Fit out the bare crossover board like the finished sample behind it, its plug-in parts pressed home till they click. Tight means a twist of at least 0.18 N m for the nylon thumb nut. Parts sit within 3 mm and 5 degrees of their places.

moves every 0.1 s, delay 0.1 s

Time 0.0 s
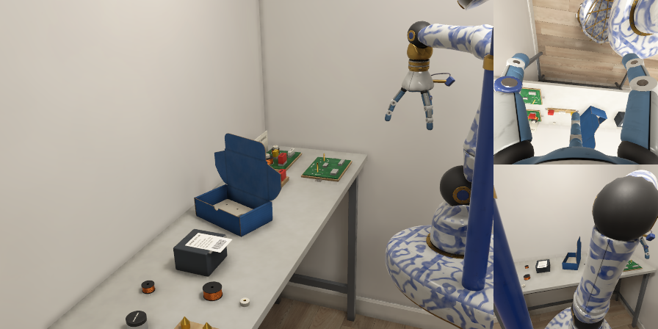C521 R622622639499600500426499433142t500418647i571541647m429541647e655566565

hold
B502500500
B509501500
B517501500
B525502500
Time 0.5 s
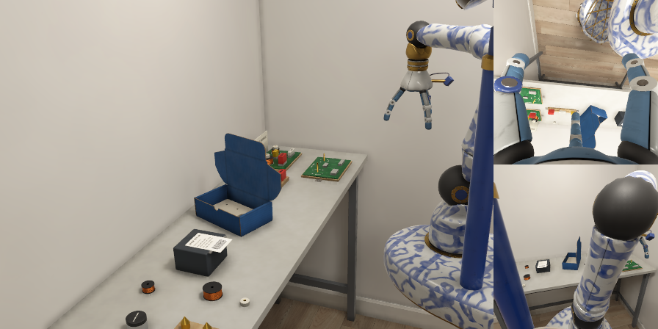C521 R620622642499600500426499433142t500418647i571541647m429541647e652566568

B532503500
B537503500
B541503499
B544504499
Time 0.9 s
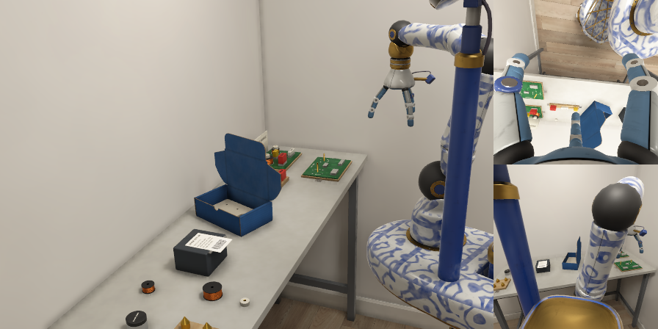C521 R608622653499600500426499433142t500418647i571541647m429541647e640566579

B545504500
B544503500
B541503500
B537503500
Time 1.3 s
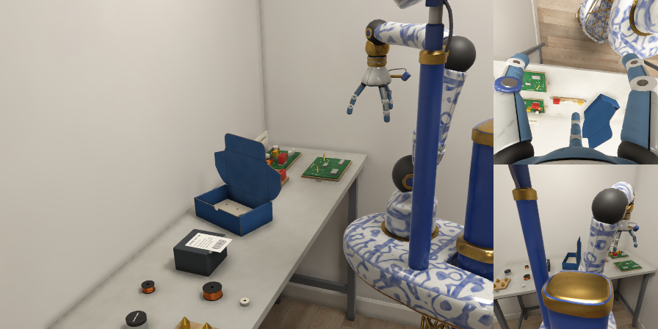C521 R594622666499600500426499433142t500418647i571541647m429541647e626566592

B532503500
B525502500
B517501500
B508501500
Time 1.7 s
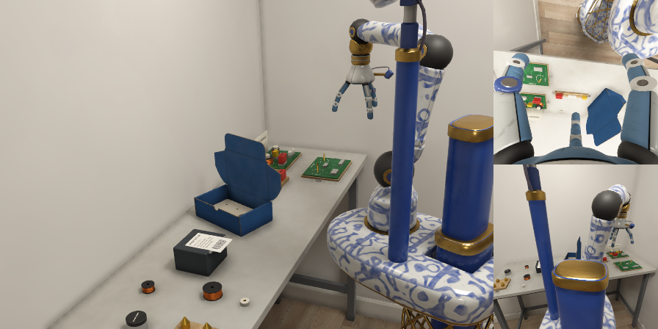C521 R585622674500600500426500433142t500418647i571541647m429541647e618566600

hold
hold
hold
hold
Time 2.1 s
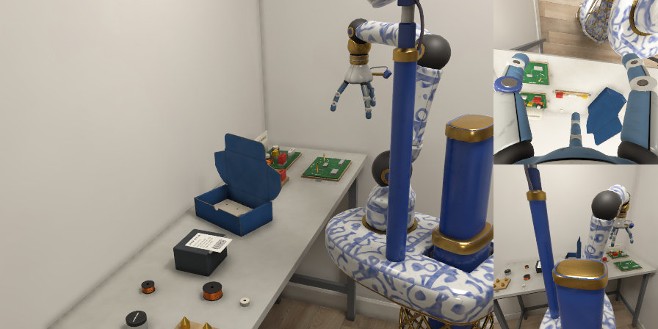C521 R585622674499600500426499433142t500418647i571541647m429541647e617566600

hold
R499500499
R493503492t500506500i495497500m505497500
R486507483t500512500i490494500m510494500
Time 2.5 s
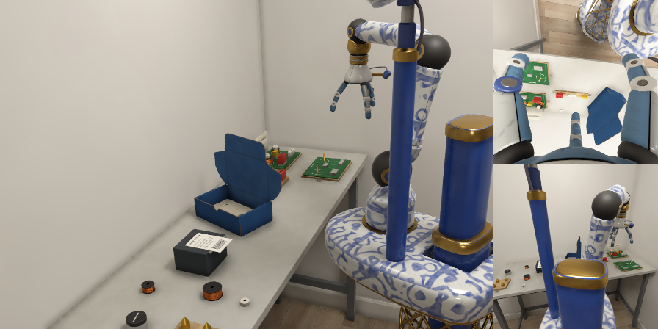C521 R583623672500600500426500433141t500421647i568539647m432539647e618566600

R476512472i490494500m510494500
R468516463t500509499i491495499m509495499
R463519457t500506500i491495500m509495500
R461520454t500505500i490495500m510495500
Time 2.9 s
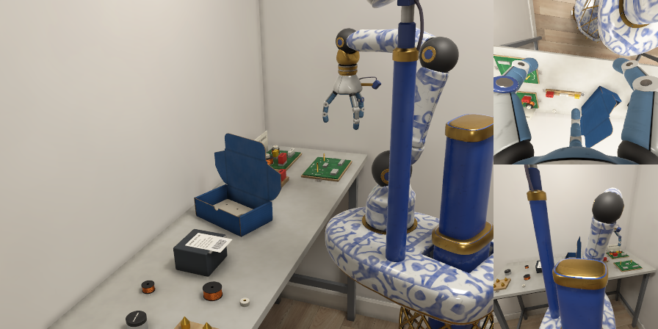C521 R570629658500600501426501433117t500433647i557533647m443533647e622568596

R460520453t500506500i490494500m510494500
R460520453t500507500i490494500m510494500
R460520453t500508500i490494500m510494500
R460520453t500508500i491495500m509495500
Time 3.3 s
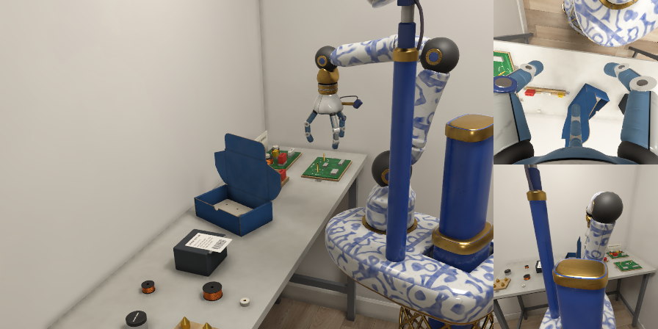C521 R549640636501600501425501433090t500442647i544525647m456525647e620567596

R460520453t500508500i496498500m504498500
R460520454t500508500i496498500m504498500
R460520454t500509500i498499500m502499500
R460520453t500499500i496497500m504497500
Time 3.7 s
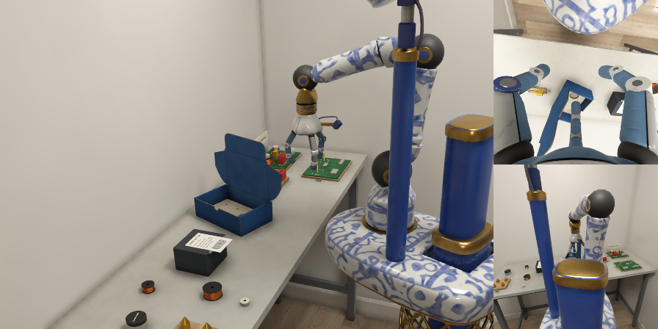C521 R533647619501600501425501433079t500451647i540523647m460523647e609564598

R459520453t500503500i492495499m508495499
R459520453t500501500i499500500m501500500
R459520453t500506499i497498499m503498499
R460520453t500503500i504502500m496502500
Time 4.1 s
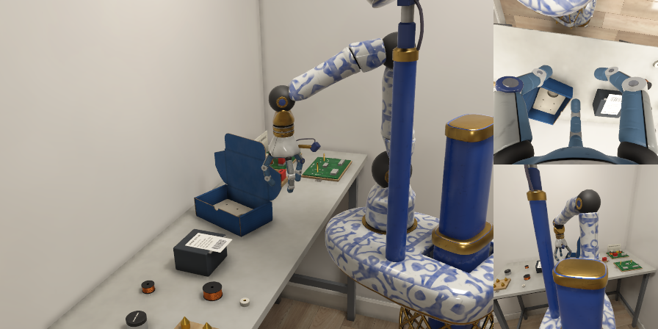C521 R513658597501600500425501433069t500454646i535521646m464521646e590563600

R460520453
R459521453
R459521452500499502500
R459521453
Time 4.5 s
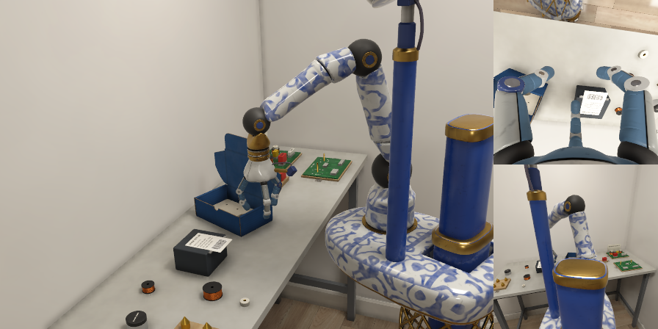C521 R497665580501600501426501433073t500455647i538522646m461522646e567568598

R460521453e453522480
R460522453e455527476
R460524453e456531475
R461526455e459535474
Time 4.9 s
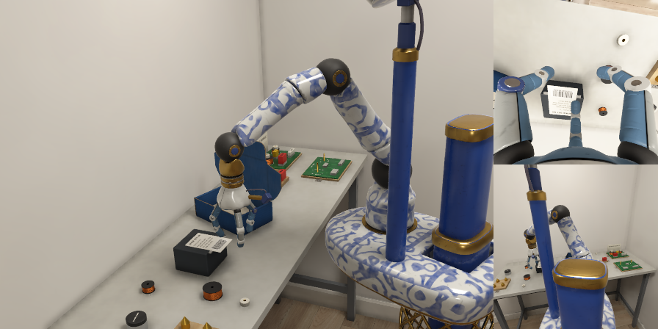C521 R478675560501600501426501433074t500455647i539522646m461522646e546580590

R464528459
R469529464
R479526476
R489521489
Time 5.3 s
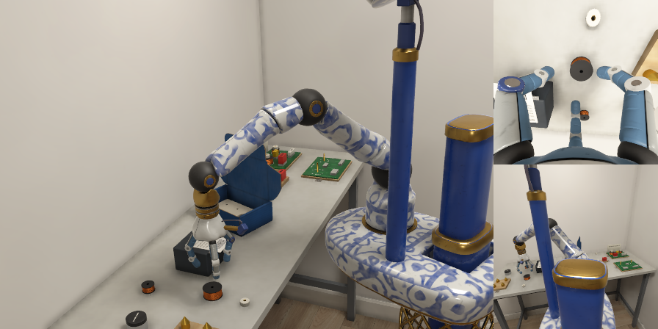C521 R465687546501600500426501433074t500455647i539522646m461522646e532595580

R496512497
R499504499
hold
hold
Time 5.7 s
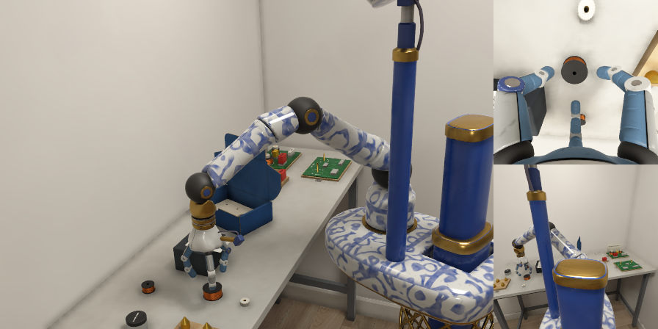C521 R464690545500600500426500433074t500455647i539522646m461522646e531597579

R502509501t500503500i498499500m502499500
R504518501i497498500m503498500
R503521501t500506499i492496499m508496499
R502521501t500501500i499500500m501500500
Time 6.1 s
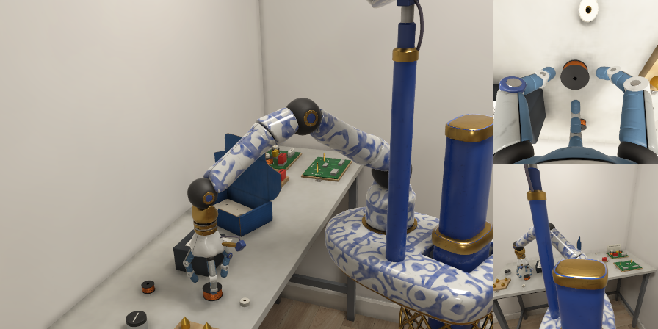C521 R465696545500600500426500433067t500458647i536520646m464520646e530599579

R500516500t500505499i495497499m505497499
R500510500t500499501i502501501m498501501
hold
R500501500
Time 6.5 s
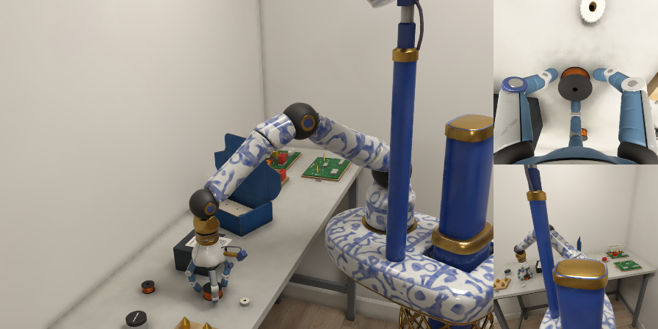C521 R465702545500600500426500433064t500459647i534520647m465520647e528601578

R500500500
hold
Rt500504500i497498500m503498500
Rt500506500i495497500m505497500
Rt500506500
Rt500506500i495497500m505497500
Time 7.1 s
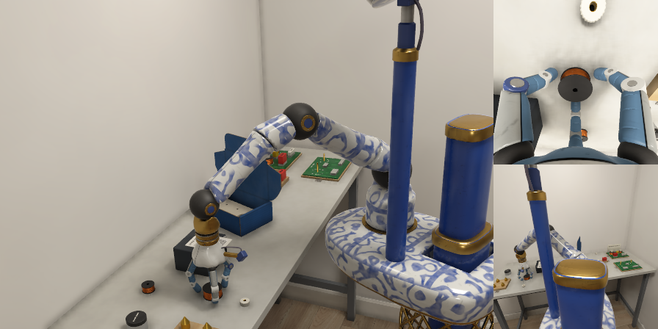C521 R465702545500600500426500433057t500464647i532518647m468518647e528601578

Rt500507500i495497500m505497500
Rt500507500i495497500m505497500
Rt500501500i495497500m505497500
Rt500506498i494497498m506496498
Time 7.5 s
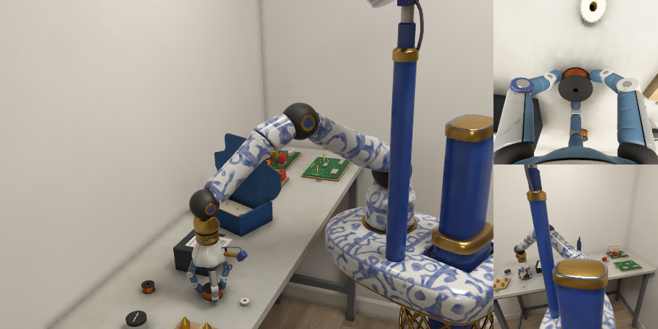C521 R465702545500600500426500433048t500468647i528516647m472516647e528601578

Rt500514494i484490493m517490493
Rt500523491i475485487m526485487
R500498500t500524489i472484485m528484485
R501488501
R503476503t500523491
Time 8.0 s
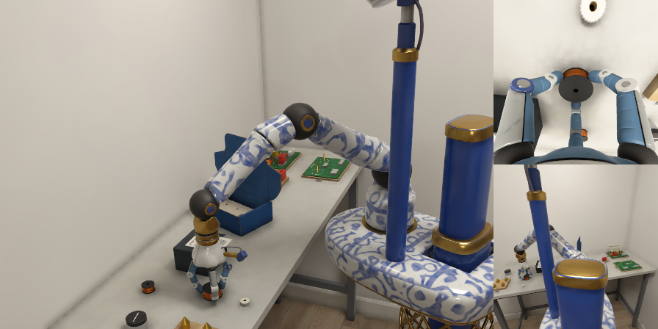C521 R465698545500600500426500433046t500470646i527516646m473516647e529600579

R511463508500501500500t500522491
R518452513500502500500m527483485
R524447518500503500500
R527446521500503499500
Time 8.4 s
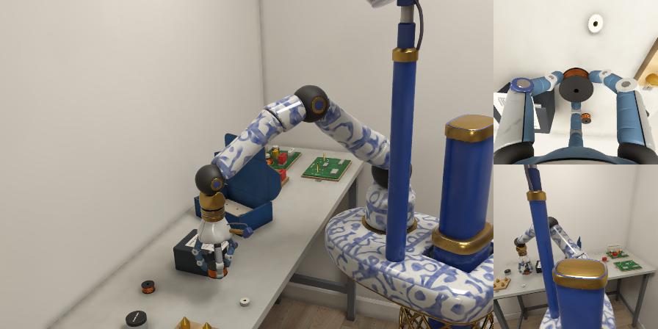C521 R472681550499600500424499435046t500470646i527516646m473516647e539586584

R530449525501504499500
R532453530501504499500
R534460537500504499500
R535467543500504499500
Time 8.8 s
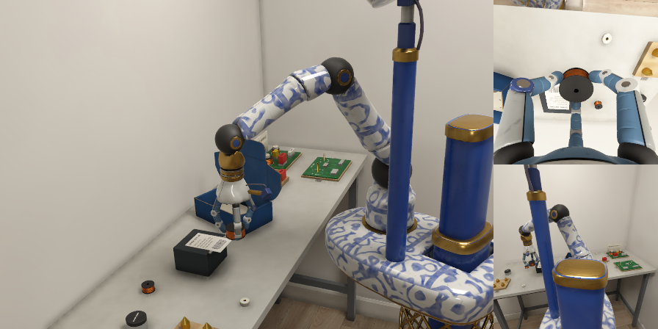C521 R489659565499600500420499440046t500470646i527516646m473516646e558572592

R535474547500504499500
R535481550500504499500
R535487553501504499500
R534491555501504499500
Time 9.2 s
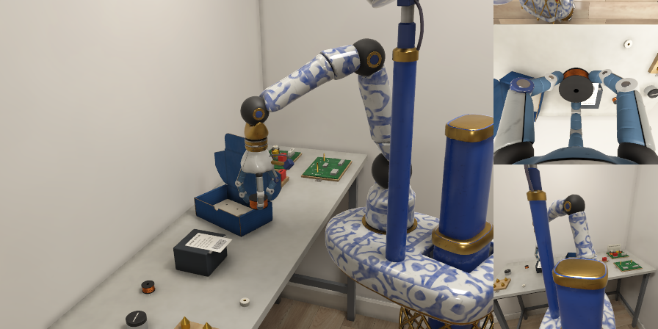C521 R505652586499600500417499444046t500470646i527516646m473516646e580565599

R533495556500504499500
R533498557500504499500
R532499557501505499500
R530499557501505499500
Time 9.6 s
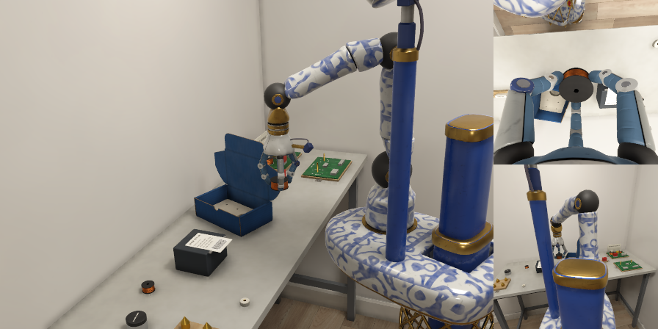C521 R519652607499600499414499449046t500470646i527516646m473516646e596563600

R529499558501505499500
R528499559501504499500
R527499559501504499500
R525499559501505499500
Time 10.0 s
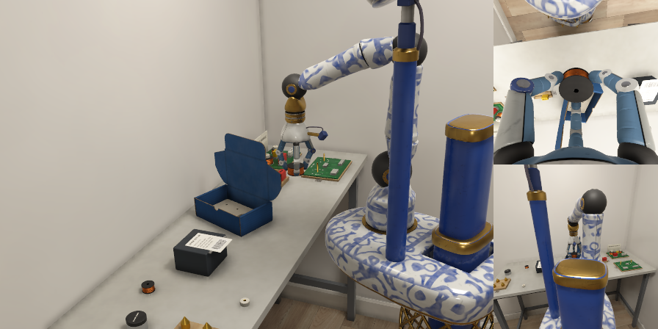C521 R532651631499600499411499455046t500470646i527516646m473516646e603564600

R524500560501505499500
R523500561501505499500
R522499562501505499500
R520499563501504499500
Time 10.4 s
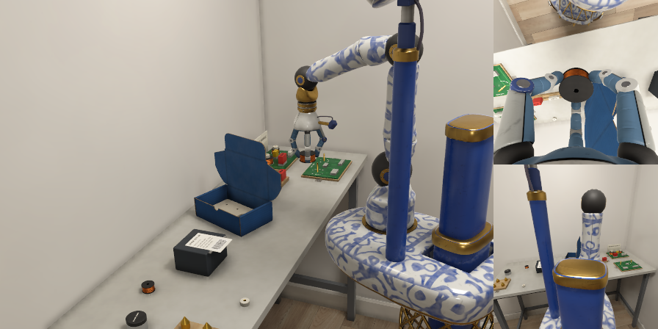C521 R543651657499600499408499462046t500470646i527516646m473516646e598563603

R519500563502504499500
R518501563502505499500
R518502563501505500500
R516505563501504500500e461511531
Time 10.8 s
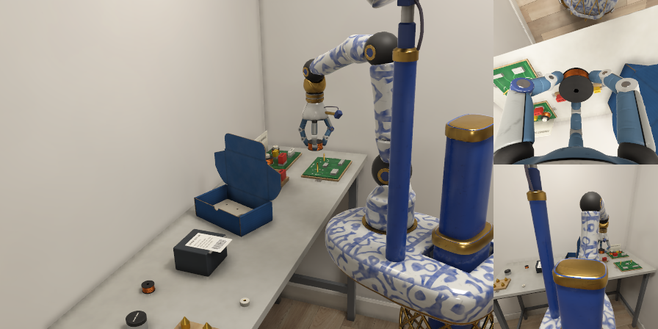C521 R552652684499600499405499468046t500470646i527516646m473516646e584565614

R514509563502504499500i472485485m527482485
R512512563502504499500
R510519562502504499500
R506526559501503499500
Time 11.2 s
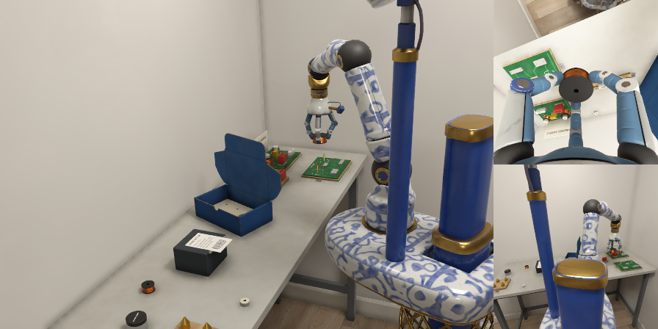C521 R559660714500600499403500474046t500470646i526516646m473516646e569574633

R501533554501503500500
R497540549502503500500
R496544541502503500500
R496544533
